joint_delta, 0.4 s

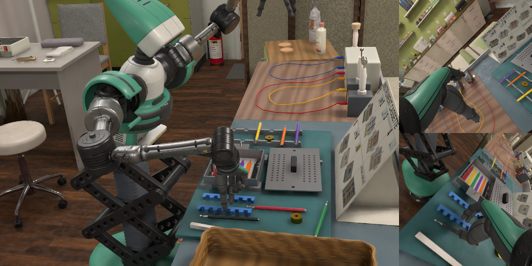R joints 95 70 -73 84 113 -95 -83, 505 -375 52, 2 -18 -98, -16 97 -18, 26, tips 15 27 124, 24 68 125, 6 67 125, -10 40 66, -21 40 59. L joints 139 56 -67 91 89 -111 35, 480 280 410, 0 0 -100, -100 0 0, 96, tips 15 12 123, 21 -106 124, 4 -106 125, -13 -107 122, -28 -104 102. Torso joints 149. Base. Camera 893 -1366 765, -37 82 -43, 92 38 -8

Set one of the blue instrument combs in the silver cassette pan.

R486502497501497515492499t500500500i500500499m500500500r499500500l499500500 L500499500500500500500500 B500500500
